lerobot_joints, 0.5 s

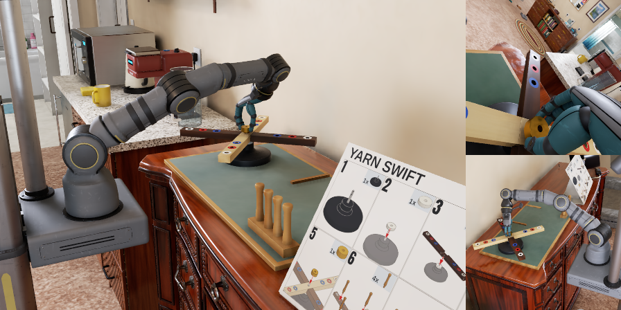R joints 15 57 45 44 1 93 -94, 547 118 113, -1 0 -100, -33 94 0, 26, tips 13 19 104, 18 58 105, 3 58 105. Torso joints 592. Base. Camera -118 -1275 565, 38 86 -33, 91 -41 -2
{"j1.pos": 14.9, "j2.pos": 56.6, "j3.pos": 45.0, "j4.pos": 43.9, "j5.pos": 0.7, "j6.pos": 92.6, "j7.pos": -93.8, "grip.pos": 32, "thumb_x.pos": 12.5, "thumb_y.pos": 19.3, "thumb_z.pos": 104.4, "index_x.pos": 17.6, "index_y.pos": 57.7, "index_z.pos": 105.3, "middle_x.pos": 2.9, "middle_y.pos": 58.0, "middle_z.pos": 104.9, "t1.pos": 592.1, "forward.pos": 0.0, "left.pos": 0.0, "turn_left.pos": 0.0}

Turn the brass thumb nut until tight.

{"j1.pos": 26.7, "j2.pos": 26.9, "j3.pos": 39.5, "j4.pos": 89.2, "j5.pos": 13.2, "j6.pos": 43.0, "j7.pos": -52.8, "grip.pos": 13, "thumb_x.pos": 13.9, "thumb_y.pos": 35.5, "thumb_z.pos": 100.5, "index_x.pos": 17.4, "index_y.pos": 46.0, "index_z.pos": 102.3, "middle_x.pos": 3.9, "middle_y.pos": 52.4, "middle_z.pos": 103.1, "t1.pos": 592.1, "forward.pos": 0.0, "left.pos": 0.0, "turn_left.pos": 0.0}
